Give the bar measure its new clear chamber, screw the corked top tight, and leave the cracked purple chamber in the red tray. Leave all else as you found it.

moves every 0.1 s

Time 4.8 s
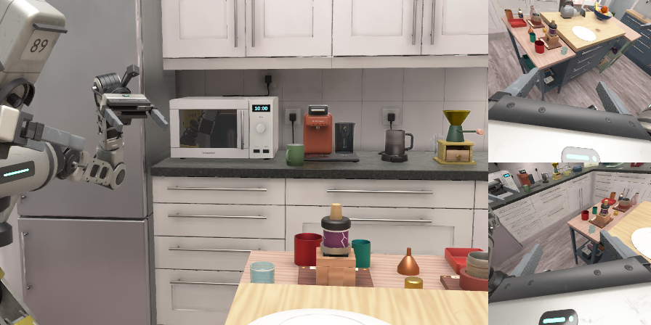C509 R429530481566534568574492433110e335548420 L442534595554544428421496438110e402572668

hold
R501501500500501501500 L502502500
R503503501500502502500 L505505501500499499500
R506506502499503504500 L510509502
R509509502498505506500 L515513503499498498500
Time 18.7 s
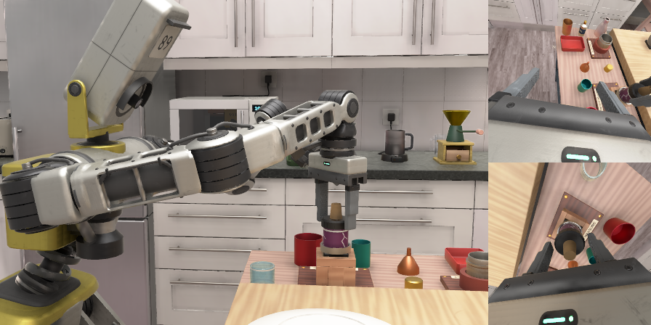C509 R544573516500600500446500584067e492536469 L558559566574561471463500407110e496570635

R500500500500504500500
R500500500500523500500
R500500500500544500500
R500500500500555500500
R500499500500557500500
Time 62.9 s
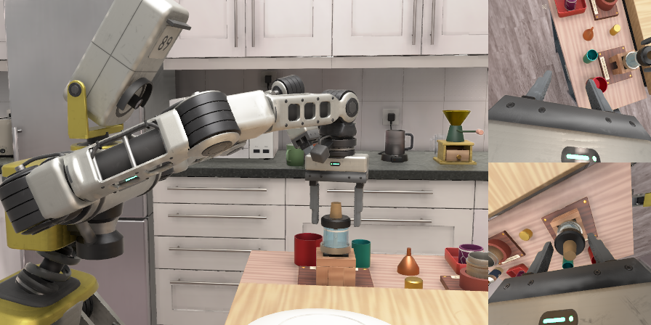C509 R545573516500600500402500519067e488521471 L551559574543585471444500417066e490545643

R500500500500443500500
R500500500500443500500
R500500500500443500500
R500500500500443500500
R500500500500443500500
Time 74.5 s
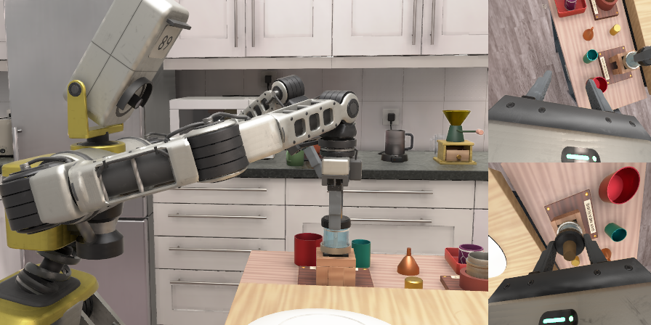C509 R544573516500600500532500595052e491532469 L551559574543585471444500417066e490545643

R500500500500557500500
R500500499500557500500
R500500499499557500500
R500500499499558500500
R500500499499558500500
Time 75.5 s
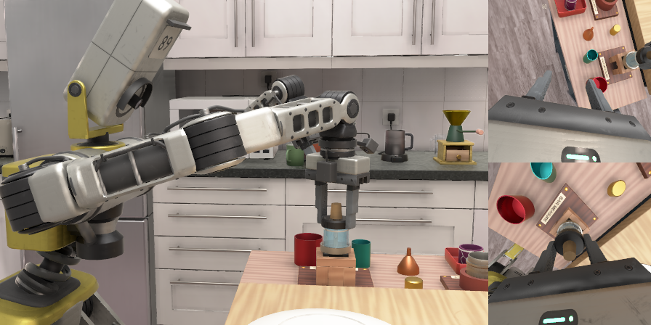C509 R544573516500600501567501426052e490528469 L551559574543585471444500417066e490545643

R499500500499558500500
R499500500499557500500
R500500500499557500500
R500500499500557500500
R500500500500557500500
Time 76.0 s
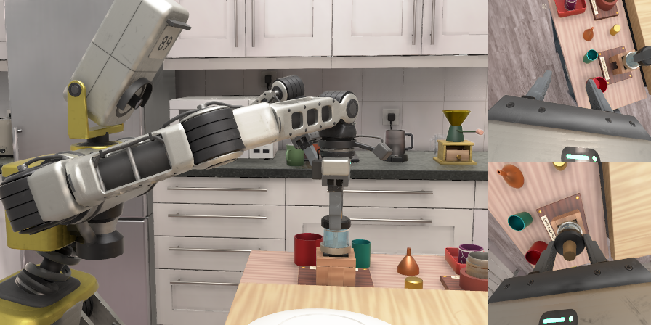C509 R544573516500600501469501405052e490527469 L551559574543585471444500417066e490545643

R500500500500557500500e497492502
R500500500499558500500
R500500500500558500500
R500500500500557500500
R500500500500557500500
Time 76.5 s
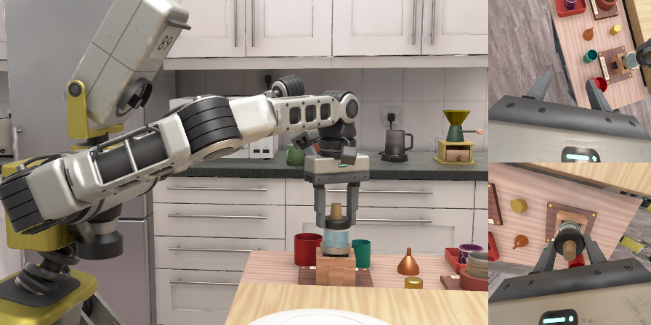C509 R544573516500600500402500479052e489523470 L551559574543585471444500417066e490545643

R500500500500557500500
R500500500500557500500
R500500500500553500515
R500500500500534500500
R500500500500513500500
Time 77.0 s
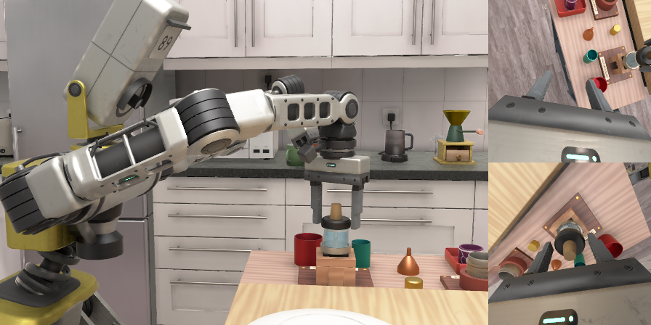C509 R544573516500600500418500558067e488521471 L551559574543585471444500417066e490545643

hold
R500500500500496500500
R500500500500477500500
R500500500500457500500
R500501500500447500500
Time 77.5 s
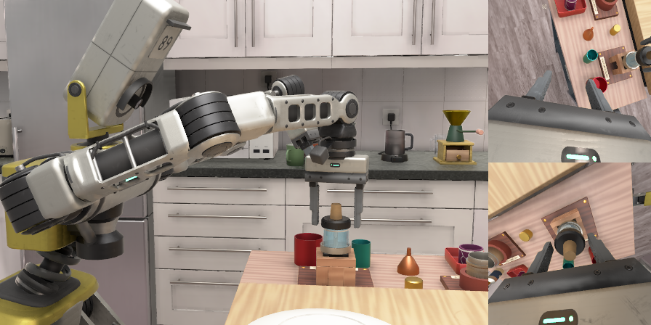C509 R545573516500600500402500520067e488522471 L551559574543585471444500417066e490545643

R500500500500445500500
R500500500500445500500
R500500500500445500500
R500500500500445500500
R500500500499445500500
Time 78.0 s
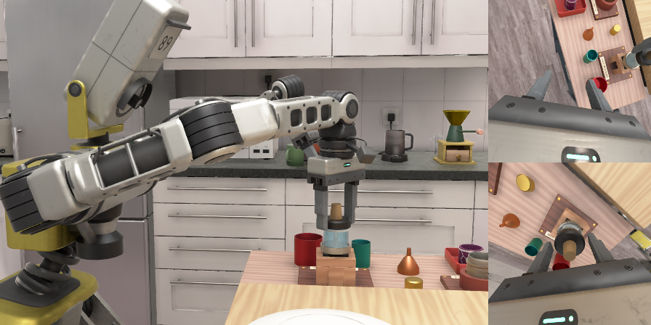C509 R544573516500600500431500428067e489525470 L551559574543585471444500417066e490545643

R500500500500444500500
R500500500500444500500
R500500499500445500500
R499500500500445500500
R500500500500445500500
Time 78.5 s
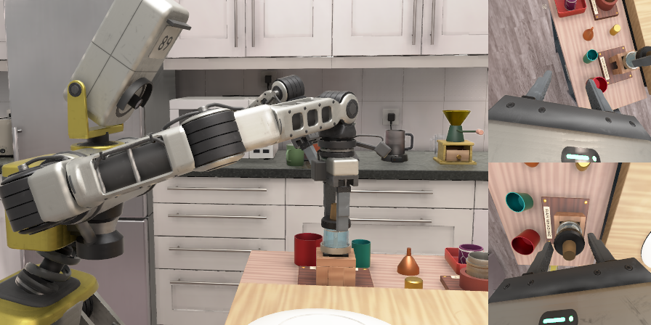C509 R544573516500600500525500403067e490527469 L551559574543585471444500417066e490545643

R500500500500445500500
R500500500500445500500
R500500500500444500500
R500500500500444500500
R500500500500445500500
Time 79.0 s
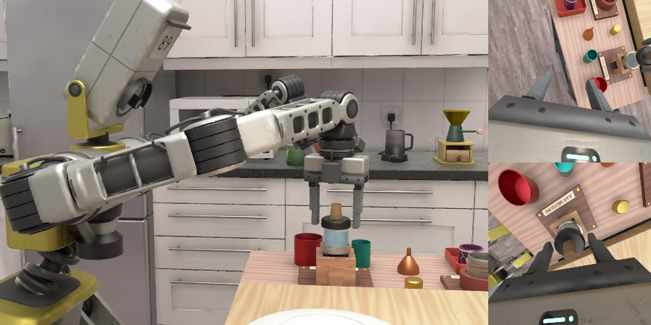C509 R544573516500600500595500470067e491530468 L551559574543585471444500417066e490545643

R500500500500445500500
R500500500500445500500
R500500500500445500500
R500500500499445500500
R500500500499444500500
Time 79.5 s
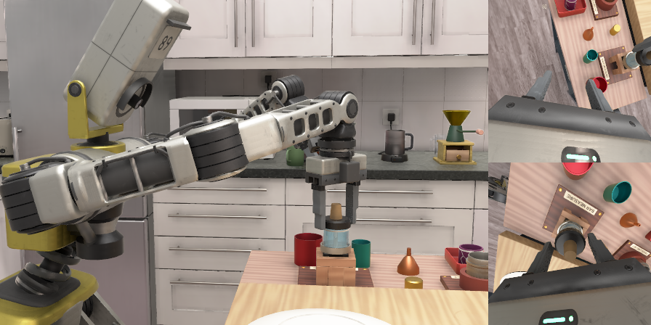C509 R544573516500600500577500564067e491531468 L551559574543585471444500417066e490545643

R500500501500444500500
R500500500500445501500
R500501499500445501500
R500501500500445500500
R500500500500448500500
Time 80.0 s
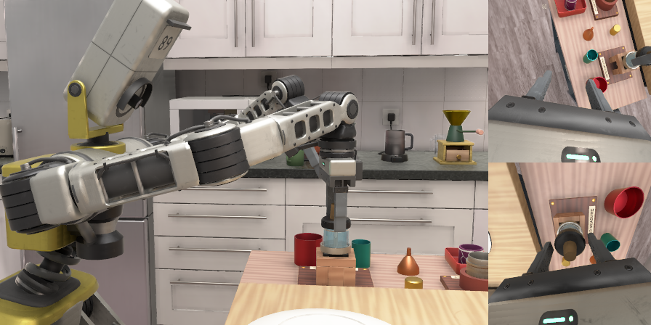C509 R544574516500600500487500599067e492533468 L551559574543585471444500417066e490545643

R500499500500467500500
R500500500500487500500
hold
R500500500500501500460
R500500500500501500460
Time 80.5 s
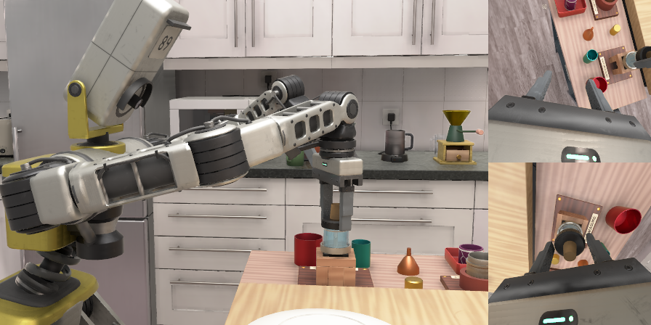C509 R544573516500600500467500594053e492533468 L551559574543585471444500417066e490545643

R500500500500500500460
R501500500500500500490
R501500500500500500490
R500500500500500500490
hold
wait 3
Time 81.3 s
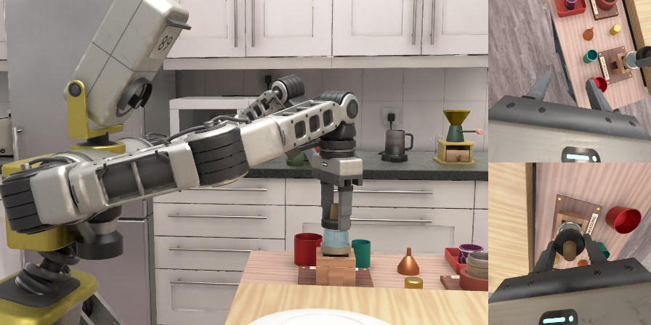C509 R544573516500600500467500594053e492533469 L551559574543585471444500417066e490545643

R500500500500523500500
R500500500500547500500
R500500500500557500500
R500500500500557500500e499494501
R500500500500557500500
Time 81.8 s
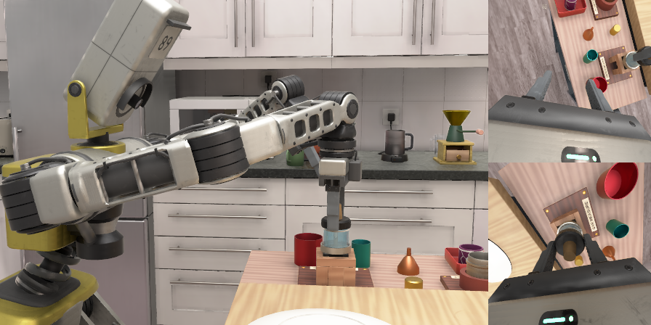C509 R544573516500600500540500592053e491532469 L551559574543585471444500417066e490545643

R500500500500557500500
R501500500500557500500
R501500500500557500500
R500500500500557499500
R500500500499557499500
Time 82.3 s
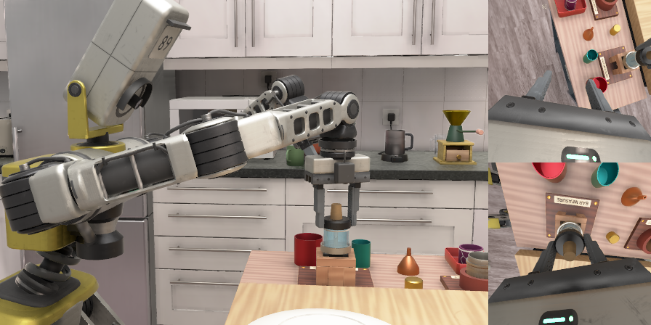C509 R544574516500600500599500512053e491530469 L551559574543585471444500417066e490545643

R501500500500557500500
R501500500500557500500
R500500500499557500500
R500500499499557500500
R500500499500557500500
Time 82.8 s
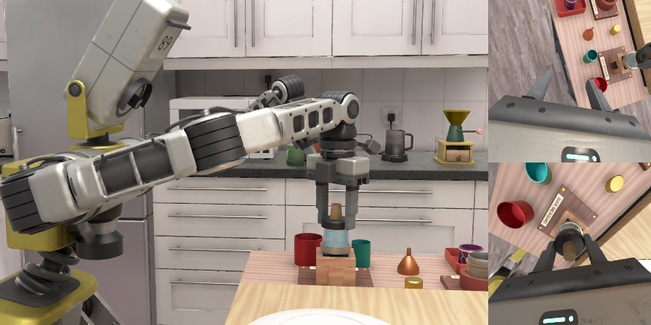C509 R545574516500600500561500421053e491529469 L551559574543585471444500417066e490545643

R500500499500557500500
R500500499499557500500
R500500500499557500500
R500500499499557500500e497492502
R500500499499557500500
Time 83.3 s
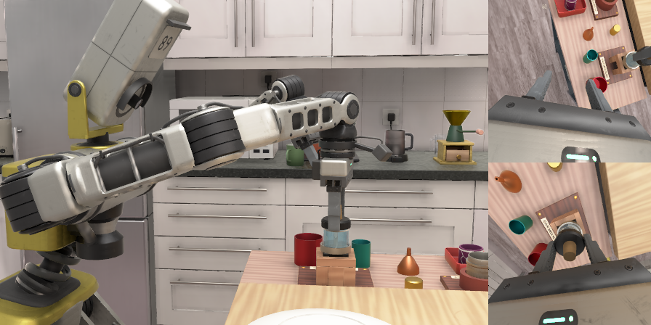C509 R545574516500600500462500407053e490526469 L551559574543585471444500417066e490545643

R500500499499558500500
R500500500500555500500
R500500500500537500500
hold
hold
